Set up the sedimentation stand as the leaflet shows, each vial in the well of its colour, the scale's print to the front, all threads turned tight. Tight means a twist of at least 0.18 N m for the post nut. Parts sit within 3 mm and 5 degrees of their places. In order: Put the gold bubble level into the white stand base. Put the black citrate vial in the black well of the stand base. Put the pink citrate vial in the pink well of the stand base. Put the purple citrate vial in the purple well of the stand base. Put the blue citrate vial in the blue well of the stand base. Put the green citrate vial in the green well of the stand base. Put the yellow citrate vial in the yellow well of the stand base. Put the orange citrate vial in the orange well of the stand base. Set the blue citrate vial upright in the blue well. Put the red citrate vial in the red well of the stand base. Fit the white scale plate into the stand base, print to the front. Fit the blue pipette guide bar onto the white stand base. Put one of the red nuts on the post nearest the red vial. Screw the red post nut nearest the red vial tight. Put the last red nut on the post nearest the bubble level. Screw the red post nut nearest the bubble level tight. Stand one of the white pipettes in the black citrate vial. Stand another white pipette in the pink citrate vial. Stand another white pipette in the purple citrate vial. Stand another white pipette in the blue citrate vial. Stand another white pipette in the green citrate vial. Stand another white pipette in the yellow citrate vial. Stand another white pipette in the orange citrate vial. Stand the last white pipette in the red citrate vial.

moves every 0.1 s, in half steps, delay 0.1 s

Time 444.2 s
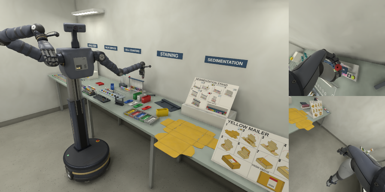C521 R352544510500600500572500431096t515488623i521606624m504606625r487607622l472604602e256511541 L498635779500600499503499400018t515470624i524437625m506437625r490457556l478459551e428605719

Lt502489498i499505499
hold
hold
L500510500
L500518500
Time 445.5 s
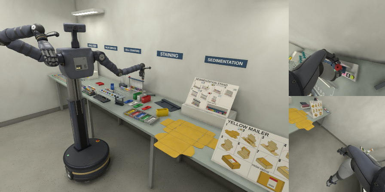C521 R352544510500600500572500431096t515488623i521606624m504606625r487607622l472604602e256511541 L498640779500600500503500400018t516470625i524437626m506437625r490457556l478459551e427607719

L500506500
L500508500
L500510498t500489497i499506498
L500508498
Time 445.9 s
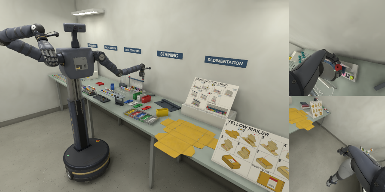C521 R352544510500600500572500431096t515488623i521606624m504606625r487607622l472604602e256511541 L498642779501600500503500400018t516470625i524437626m506437625r490457556l478459551e427607719

L500508500
L500506500
L500504500
hold
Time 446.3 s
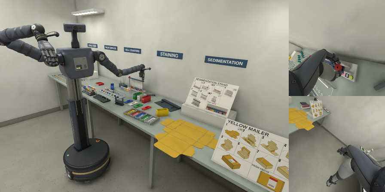C521 R352544510500600500572500431096t515488623i521606624m504606625r487607622l472604602e256511541 L498643779500600500503500400018t515470624i524437625m506437625r490457556l478459551e427608718

hold
L498498500500512500500t501487496i499507498m499507497
L498498500500528500500t501484495i498508498m499508497
L500500500500546500500
L500500500500560500500t500483495i498509498m500509497
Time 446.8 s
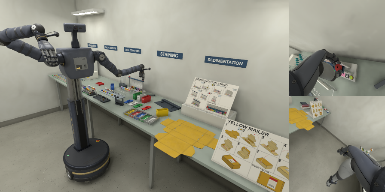C521 R352544510500600500572500431096t515488623i521606624m504606625r487607622l472604602e256511541 L498643779500600500489500401017t516469624i524437625m505438625r490457556l478459551e422610720

L498498500500574500500i499509497
L498500500500584500500
L500500500500588500500
L500500500500590500500
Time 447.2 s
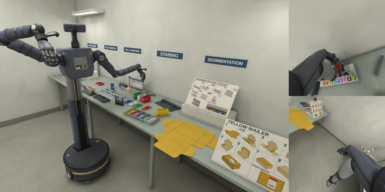C521 R352544510500600500572500431096t515488623i521606624m504606625r487607622l472604602e256511541 L498643779500600500437500422017t516469624i525438625m506438625r490457556l478459551e412611725

L500500500500590498500
L500500500500590498500
L500500500500590500500
L500498500500588500500
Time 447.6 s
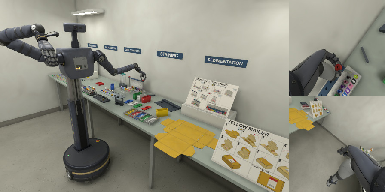C521 R352544510500600500572500431096t515488623i521606624m504606625r487607622l472604602e256511541 L498643779500600500403500477017t515469624i525438625m506438625r490457556l478459551e410603733

L500498500500576500500
L500500500500560500500
L500498500500534498500
hold
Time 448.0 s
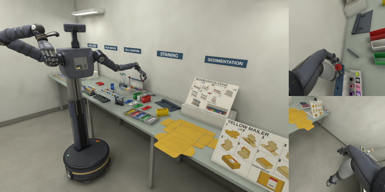C521 R352544510500600500572500431096t515488623i521606624m504606625r487607622l472604602e256511541 L498643779500600500404500527017t515469625i525438625m506438625r490457556l478459551e418593736

hold
hold
L500498498500496500500t500491498i499504499m500504498
L500498498500492500500t500501500i500501500m500501500
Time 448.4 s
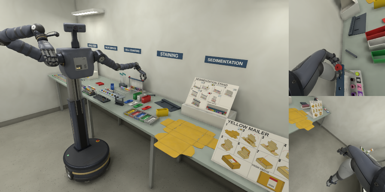C521 R352544510500600500572500431096t515488623i521606624m504606625r487607622l472604602e256511541 L498643779501600500404501528017t515470625i525438625m506438625r490457556l478459551e418593736

L500498500500480500500t500501500i500498500m500499500
L500500500500466500500t500502500i500497500m500497500
L498500500500448500500t500503500i500496500m500496500
L498500500500432500500t500504500i500495500m500495500r500501502l500501502
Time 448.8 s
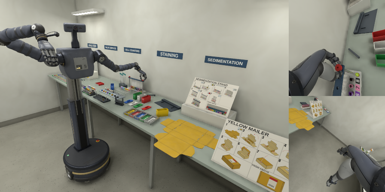C521 R352544510500600500572500431096t515488623i521606624m504606625r487607622l472604602e256511541 L498643779500600500400500510022t515473625i525435625m506436626r490457556l478459551e414597736

L500500498500418500500i499497500r500503503l500501504
L502500498500410500500t500501500r500502506l500501503
L502500498500406500500m501499500r500501504l501502503
L502500500500406500500l501502503
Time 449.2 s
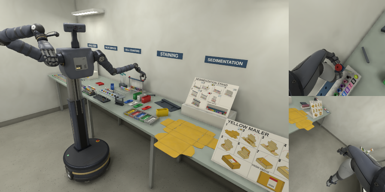C521 R352544510500600500572500431096t515488623i521606624m504606625r487607622l472604602e256511541 L498643779500600501418500443029t515476625i524431625m506431626r490460561l478460555e408608730

L500502500500406500500r500500502l501501503
L500500502500406500500r500500502
L500500502498406500500r500500502l500500502
L500500500498404500500r500500502
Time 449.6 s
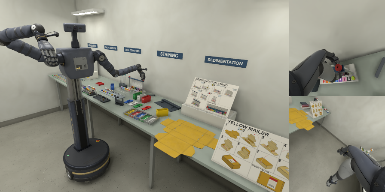C521 R352544510500600500572500431096t515488623i521606624m504606625r487607622l472604602e256511541 L498643779501600500472500404030t515475625i524431625m507431626r490460564l479461558e418610722

L500500500500404502500r500500502
L500500500500410502500
L498502500500432502500
L496504500498456502500
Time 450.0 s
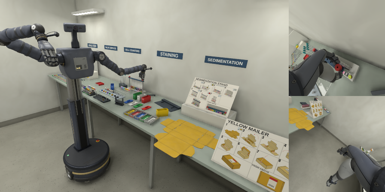C521 R352544510500600500572500431096t515488623i521606624m504606625r487607622l472604602e256511541 L499643779501600500530500405029t515475625i524431625m507431626r490460566l478462559e432604718

L496504502498478502500
hold
hold
L500500498
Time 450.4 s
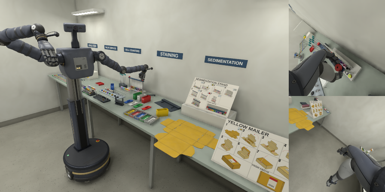C521 R352544510500600500572500431096t515488623i521606624m504606625r487607622l472604602e256511541 L498644779500600500543500410029t515475625i524431625m507431626r490460566l478462559e438598717

L500500498500502500500t500494500i500504500m500505500
L502500500500504500500t500493500i500505500m500506500
L502500500500508500500t500493500i500505500m500506500
L500500500500518500500t500498499i500501500m500501499
L500500500500530500500t501489496i499504498m499505497r500500499l501499499
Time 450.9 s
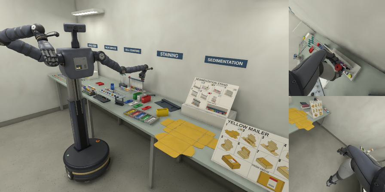C521 R352544510500600500572500431096t515488623i521606624m504606625r487607622l472604602e256511541 L498644779500600500539500408020t515471625i524435626m507436626r490460566l478462559e436600717

L500500500500548500500t502480493i498509497m499509496r500500497l501499498
L500500500500568498500t502474490i498512496m499512495l501500497
L500498502500586498500r500500497l501500497e420542525
L500498502500598500500t501479493i499510497m500510496r500500497
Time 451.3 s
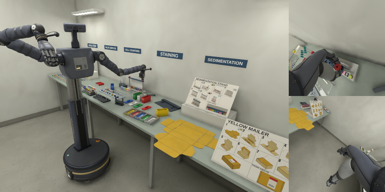C521 R352544510500600500572500431096t515488623i521606624m504606625r487607622l472604602e256511541 L498644779500600500498500400017t515468624i523437625m505437625r490460563l479461557e423609720

L500498502500604500500t501482494i499508498m501508497r500500497l500500498
L500498502500604498500t501480493i499509497m501509496r500500497l500500498
L500498500500604498500t501477492i498510497m500510496l500500498
L502498500500604500500t501476491i498511496m500511495r500499497l500499498
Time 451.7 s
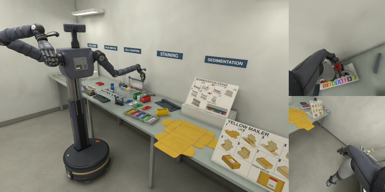C521 R352544510500600500572500431096t515488623i521606624m504606625r487607622l472604602e256511541 L498644779499600500430500429017t515469624i524437625m506437625r490460559l479461554e409610728

L502498500500604500500
L502498500498600498500l500499499
L502498500498586498500r499499499l500499499
L502498498500570498500
